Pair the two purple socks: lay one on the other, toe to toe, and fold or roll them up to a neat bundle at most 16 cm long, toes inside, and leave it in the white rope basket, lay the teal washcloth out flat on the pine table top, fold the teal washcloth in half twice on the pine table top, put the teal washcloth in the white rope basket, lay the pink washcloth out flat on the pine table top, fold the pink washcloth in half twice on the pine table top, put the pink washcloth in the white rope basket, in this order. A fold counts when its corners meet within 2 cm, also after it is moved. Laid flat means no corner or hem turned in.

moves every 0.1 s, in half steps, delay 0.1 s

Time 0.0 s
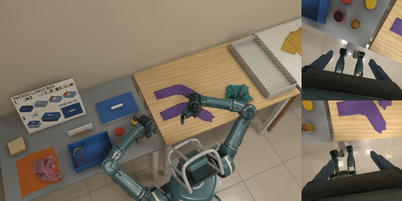C558 R551876451500600499586500551110e624834440 L483891427500600500586500551110e437848368

hold
B501499500
B502495498
B504491496
B505486495
B507481494
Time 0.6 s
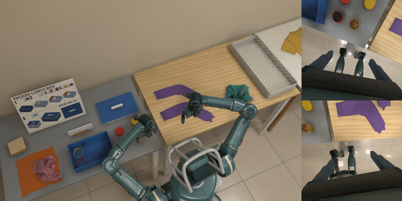C558 R553876452500600499586500551110e625834441 L485891429500600500586500551110e438848370

B509476492
B511473490
B513470489
B514468488
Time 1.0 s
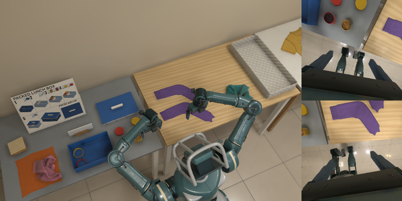C558 R563876462500600499587500549110e636834449 L494891439500600500587500548110e447848384

B515464487
B515463486
B515461486
B515461486
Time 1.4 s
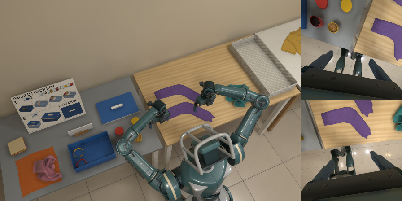C558 R577876474500600499589500545110e650834459 L508891455500600500589500545110e458848402

B516461486
B515462486
B515462486
B514464487
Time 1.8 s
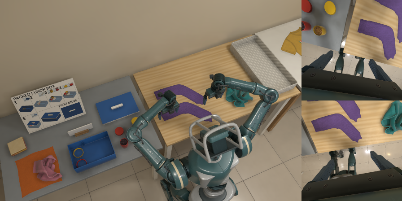C558 R592876487500600499591500542110e666834469 L523891470500600500591500541110e471848419

B514466488
B513469489
B511473490
B509477491
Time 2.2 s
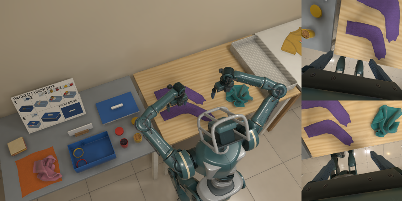C558 R607876497500600499592501538110e678834476 L536891483500600500592500538110e482848433

B508481493
B506485495
B504490497
B502495498
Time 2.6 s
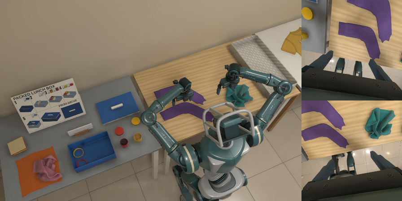C558 R614876503500600499593501537110e685834480 L544891490500600500593500536110e488848440

hold
hold
hold
hold
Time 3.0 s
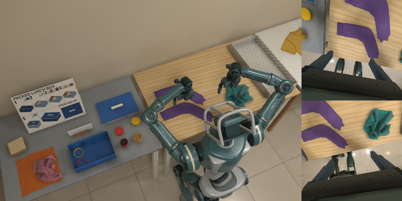C558 R615876503500600499593500536110e685834480 L544891490500600500593500536110e488848440

R491524493500518500488 L483516502500500500488
R481552482500538500470 L465532505500502500470
R471574475500554500500e490506513 L448546507
R467582471500562500460e486514524 L443550508500502500464
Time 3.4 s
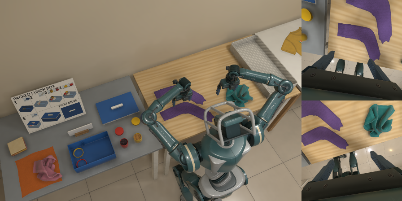C558 R613881501500600500597500524110e685834480 L541895491500600500593500536098e486850439

R465590470500566500460 L440554508
R464590469500566500460 L440554508500502500464
R466588468502566501460 L438554507500502500500
R468584469502564501460 L441552507500502500472
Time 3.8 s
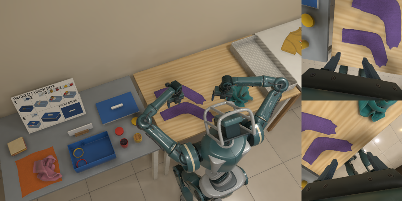C558 R606899495500600500598500478085e679835485 L529905493500600500594500534062e479858435

R473572473500556500460e452484513 L451544507
R479554481500542500467e458486508 L462534506500502500500
R487530490499524502500e476492504 L479518504
R495510496499508502500e493498502
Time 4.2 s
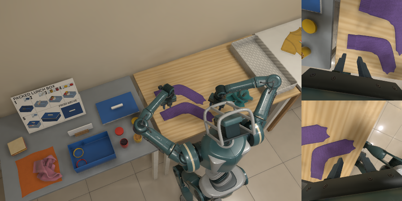C558 R600915489501600500581499441045e669832488 L518915494501600500594500533034e475864432

Re502500501
hold
R499502504 L499504504
R491512524 L492514529503500502500
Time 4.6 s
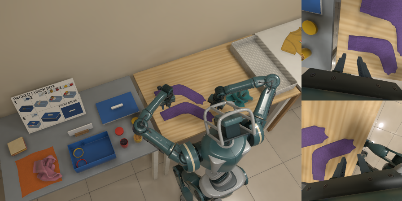C558 R599916489500600500580500440034e669833488 L517916494500600500594500533034e475864432

R484524546e488534531 L485526557506500502500
R477536564500502500500e480542541 L478536582508500503500
R474542574e470538538 L474542594508500503500
R472542577e469542536 L473542598510500503500
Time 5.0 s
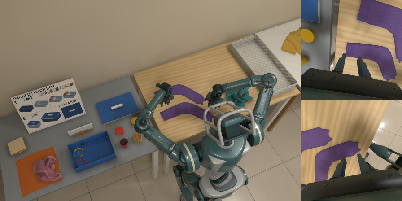C558 R596921499500600499579500439034e664839495 L514921507498600504595500533034e480867440

R471544579e473552537 L473544598510500503500
R471544579 L472544600512500504500
R472546577502502501500 L473546598512500504500
R476550565 L476552585510500503500
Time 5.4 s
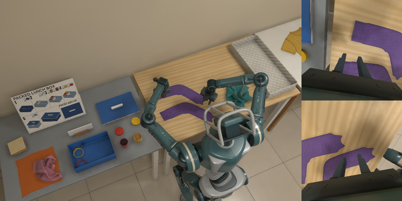C558 R590931516500600499579499439034e657849503 L509931528496599511594500533034e490874451

R481558553 L480558571508500503500
R488560534 L488560544
R496554515 L495556519
R499544502e500540513 L498546506
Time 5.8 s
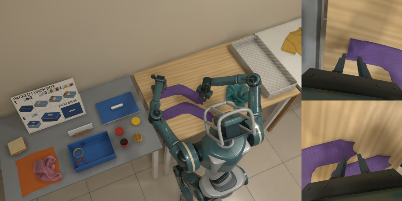C558 R587941525500600500579500438034e653856506 L506941540495599514595500533034e499880458

R500534500 L499534502
R500520500 L500518500
L500506500
hold
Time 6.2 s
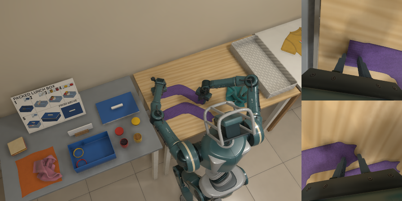C558 R587949525500600500579500438034e652862508 L505949541495599515595500533034e500884458

hold
R500506500 L500506500
R500510500 L500510500
L500508500
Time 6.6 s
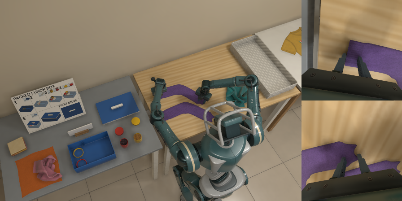C558 R587949525500600500579500438034e652862508 L505949541495599515594500533034e500885458

R500504500
hold
hold
R500506500
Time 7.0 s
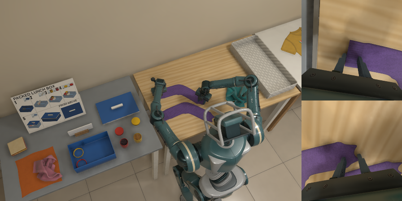C558 R587950525500600500579500438034e652862508 L505950541495599515595500533034e500885458

R500510500
R500510500
hold
hold
R492508507498500499490 L510508503500500500490
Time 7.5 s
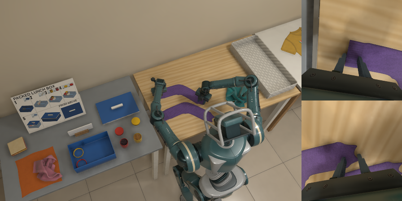C558 R587950525499600501579501438034e652863508 L505950541495599515594500533034e500885458

R487506510498500499490 L518512506500500500490
R488506508498500499490 L516512505500500500490
R495508503498500499490 L506512502499500502490
R499506502500500500490 L503512500499500502490
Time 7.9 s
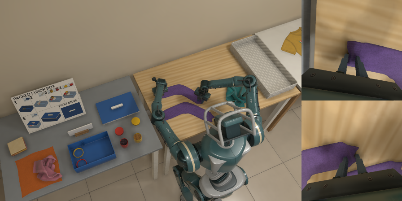C558 R585950527500600500579500438016e650863508 L508950542495599516594499533015e501885459

R502506501500500500492 L498512499499500502493
R502508501498500499493 L496512499497500500494
R502508501498500499494 L496512499
hold
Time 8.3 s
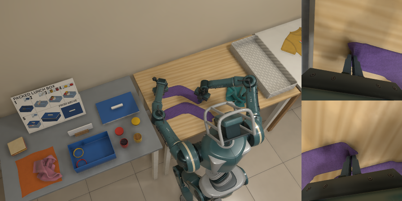C558 R585950527499600500579501438003e650863508 L508950542495599515594500533005e502885459

hold
R503480490 L502486484
R503452477 L511458470497498500500
R501424467501498498500 L518426458497496498500
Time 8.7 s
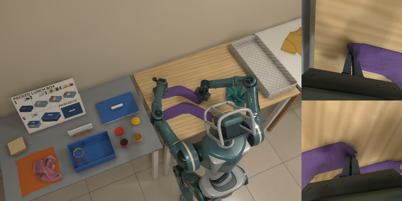C558 R585946525500600500579500438003e652861507 L509946539495599514594500533005e498882457

R504416460501496498500e519450482 L524414447494496498500e460440470
R516432451498494499500e528454481 L527430434492496497500
R527454440498492499500e538464481 L530452417490494497500
R538488433500492500500e542482485 L531486407487492494500
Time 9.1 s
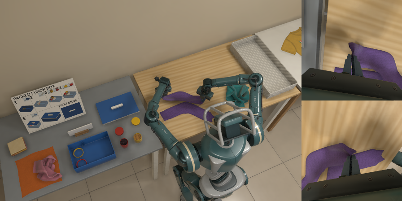C558 R588932514500600500581500442003e658852504 L514932525496599509593500537005e489872450

R543514432500492500500e543494488 L530512404485490493500
R541532433498494499500 L522532411487492494500
R531542435498494499500 L512542417491494495500
R519548441 L501550432
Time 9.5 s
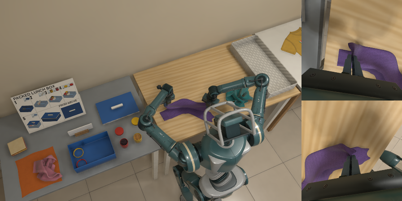C558 R595936502500600500584500445003e664851502 L519936508499600502591500541005e482872443

R511554447 L494554444
R506550454 L492552453
R504544460500500500531 L490544458497500500529
R510526472 L486526473
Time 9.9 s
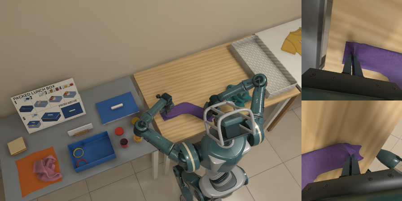C558 R597946491500600500584500446003e662855504 L517946497500600501591500542005e475876436

R515510484 L483508486
R513500493 L488500493
R505500497
hold
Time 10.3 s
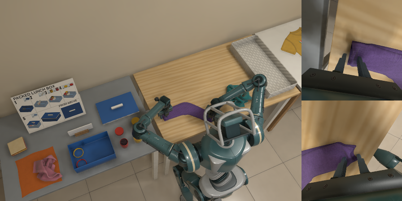C558 R600948488500600500584500446034e662856504 L515948494500600500591500542034e473877433

hold
hold
R497506508504500508503e513512500 L500490500
R494510513509500515506e530528501 L500478500
R493514515510500516500e536536503 L500472500
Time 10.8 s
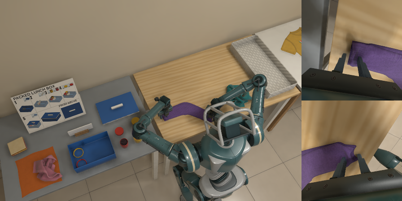C558 R599949489497600502584504446038e665858504 L515947494500600500591500542034e473877432

R492512514509500515460e527530501 L500476500
R489508514505500509500e507518501 L500486500
R484510518
hold
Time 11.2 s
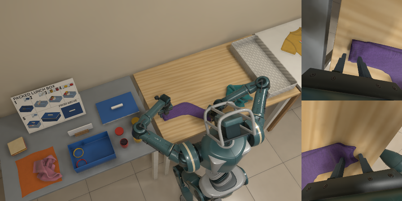C558 R598950490490599506584512447042e669862504 L515943493500600500591500542034e473875432

R485510516
hold
hold
hold
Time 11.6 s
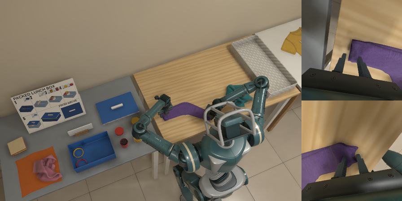C558 R597950491490599506584512447019e667862505 L515943494500600500591500542034e473875432

hold
hold
hold
hold
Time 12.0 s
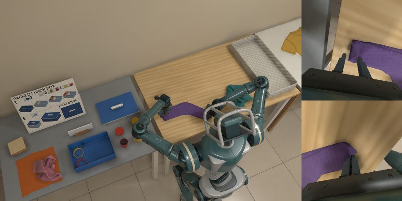C558 R596950492488599508583515447003e668862505 L515943494500600500591500542034e473875432

R493482502497498488500 L490484497
R482454503496494473500 L479466491
R467426507495490465500 L464450484
R457414506495488465500 L453442475
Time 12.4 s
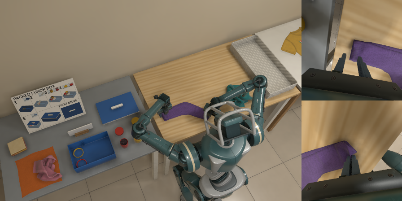C558 R594944493499600505586504449003e658856505 L512938493500600500591500542034e471873428

R444420509498484470500 L441432471e478472447
R436438510502482478500 L434430468e479472443
R425452514504478482500 L426432464e479480437
R418462517505476484500 L421438461e482488439
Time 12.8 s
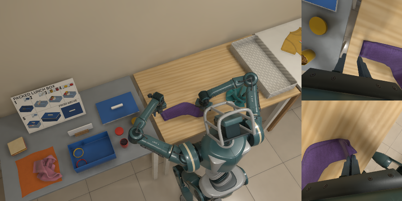C558 R581929495518598506590486459003e638849503 L499924487500600500591500542034e466868416

R411476519507474485500 L420446459500500500500e484492439
R404488521510472485500 L417448460e488492442
R401504521511472486500 L417458460
R401518521512472484500 L420470462
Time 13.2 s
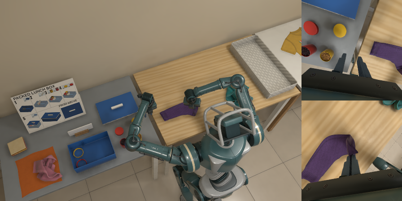C558 R562924499528595515594476476003e615851498 L482912478500600500591500542034e463867404

R407538521512474484500 L429482467
R415552520514476486500 L440492470
R434562516514482488500 L461500479
R452566513514488488500 L479500491
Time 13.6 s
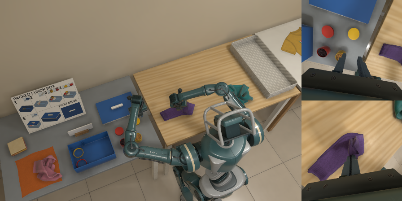C558 R544932503535590528594467490003e594862489 L468909472500600500591500542034e462868397

R467566509513492490500e451572471 L492500497
R474552507511496493532e467572481
R471508505500496503500e486534492 L502502501
R473464502488494511531e508490506 L511504506
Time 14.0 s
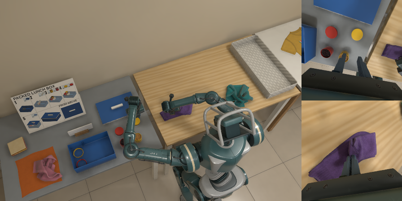C558 R537944505539585536592461492010e587874484 L466909471500600500591500542034e462868397

R512446507482494519500 L538516520
R563452511479494519514 L564528535500500500503
R596460517479494519500 L581534546500500500503
R607468516482496516500 L584534546e510490554
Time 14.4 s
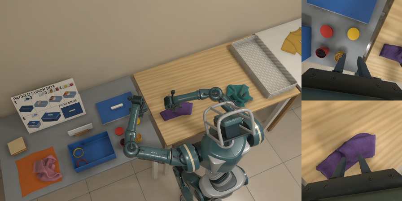C558 R542934506526593527596472501037e604864497 L475913476500600500591500542037e463869403

R611472514483498515500 L584536546
R611472514483498515500 L582536548
R611474514480498515500 L584536546
R610474516480498515503 L584536546
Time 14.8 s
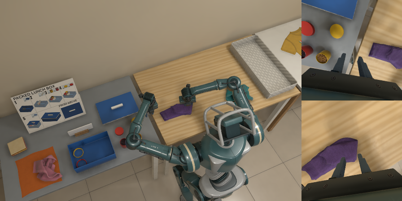C558 R564927509515598516599484506037e633859507 L492921485500600500591500542037e466868416

R611474514483498515500 L584534546500500500503
R607474513483498515500 L581534546
R592478512486500512500 L569530539e531500558
R571484510488500508500 L553524529
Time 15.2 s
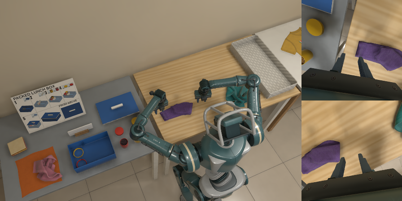C558 R586922512503600504600497508040e662861506 L510928494500600499591501542040e473869431

R540490504 L529512518
R514498501497500500500
L500500500
hold
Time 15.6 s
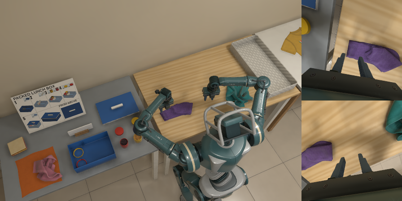C558 R594920513500600500600500509040e668862505 L515930498500600500591500542040e475869434

L500504500
L500520500502500497500
L498538499503500492500
L498550499505500491500
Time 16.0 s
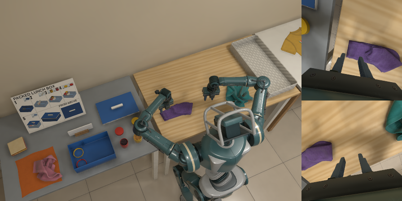C558 R594920513500600500600500509040e668862505 L516933497501600501591498542040e474871433

L500552500505500491500
L501554498505500491500
L501552498505500491500
L501548498503500492500
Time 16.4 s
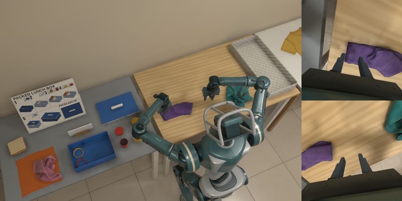C558 R594920513500600500600500508040e668862505 L516944497508600504590491542040e472878431

L500542500503500492460
L506526505
L512512507
L517510508
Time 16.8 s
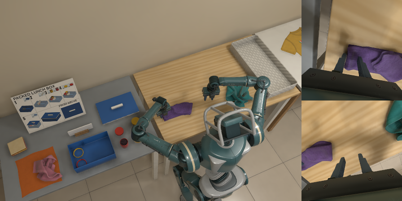C558 R594920513500600501600500509040e668862505 L515950497511599506590487542026e472880431

L513510506
hold
hold
hold
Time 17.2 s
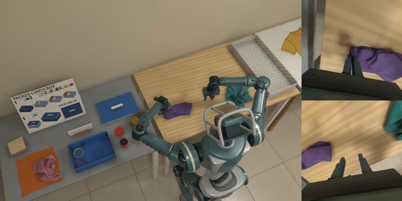C558 R594920513500600500600500508040e668862505 L518950498513599506590486542005e472881432

hold
hold
L506484499490502515500
R502500501 L516456502484504530500
R514496501 L535430510482508539500e561438574
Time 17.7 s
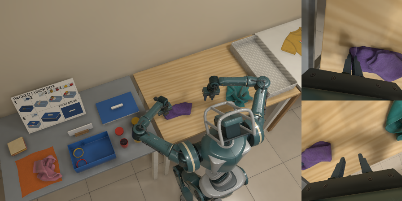C558 R594920513500600500600500508040e668862505 L518949498510599504590490542005e473880433

R532488502 L548420513485512539500
R554482502e550494479 L563424520488516534500
R573480504e568498469 L575440524489520530500
R587478506e578506463 L587460526490522525500
